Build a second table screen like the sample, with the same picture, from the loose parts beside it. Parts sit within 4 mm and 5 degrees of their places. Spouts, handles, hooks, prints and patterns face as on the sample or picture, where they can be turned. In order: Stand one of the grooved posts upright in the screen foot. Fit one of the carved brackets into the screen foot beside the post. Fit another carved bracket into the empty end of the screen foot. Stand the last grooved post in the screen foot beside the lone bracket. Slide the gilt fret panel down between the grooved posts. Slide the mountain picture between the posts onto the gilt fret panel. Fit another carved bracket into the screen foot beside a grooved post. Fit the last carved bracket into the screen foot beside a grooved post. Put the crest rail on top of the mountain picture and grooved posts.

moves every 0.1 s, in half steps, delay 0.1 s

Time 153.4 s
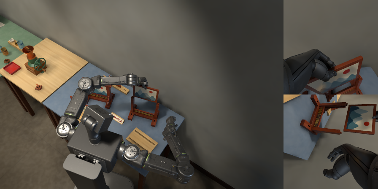C554 R571877455568565536453500588031t512517604i520561605m505561605r492534556l482532550e568830348 L517838503539591489477498403003t512472604i520457605m505456605r492464547l482465543e419807478

hold
hold
hold
L497502499499502498500
L497508497
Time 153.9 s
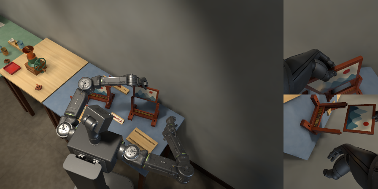C554 R571877455568565536453500588031t512517604i520561605m505561605r492534556l482532550e568830348 L518838503539591489477498403003t512472604i520457605m505456605r492464547l482465543e419807478

L497512497
L497514497
L497514497
L497516497
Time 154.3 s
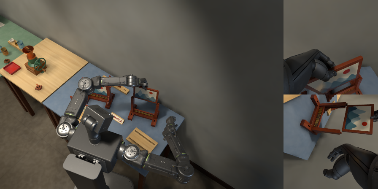C554 R571877455568565536453500588031t512517604i520561605m505561605r492534556l482532550e568830348 L518841503540591488476498403003t512472604i520457605m505456605r492464547l482465543e418809479

L497518497
L497518499
L497512499
L497506499
